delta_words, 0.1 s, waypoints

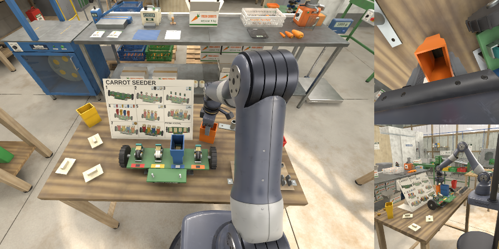R 104 625 508, 0 100 -1, -30 -1 -95, 51. Base. Camera 716, 0 76 65, 100 0 0

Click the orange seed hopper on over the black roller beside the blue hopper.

R left 1 up 40 near 1 ccw 1 close 10 B500500500
